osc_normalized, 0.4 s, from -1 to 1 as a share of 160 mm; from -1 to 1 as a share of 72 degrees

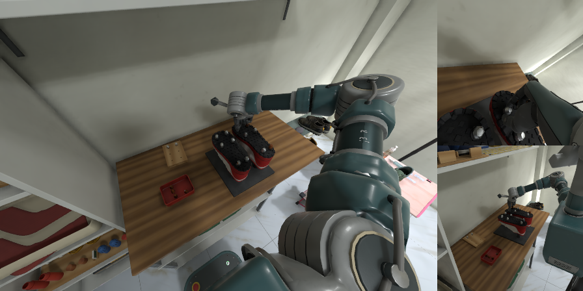R 538 -401 193, -1 0 -100, 56 -83 0, 6, tips 15 31 125, 16 61 126, 7 43 74, -10 41 66, -21 39 60. Base. Head -30 49. Camera 120 -45 679, 57 -33 -76, -50 -87 0

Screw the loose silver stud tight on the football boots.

[0.005, 0.003, 0.001, -0.001, -0.001, -0.074, 1.00, 0.026, 0.183, -0.086, 0.036, -0.172, -0.097, 0.000, 0.000, -0.016, 0.000, 0.000, -0.013, -0.001, 0.001, -0.019, 0.000, 0.000, 0.000, 0.000, 0.000]
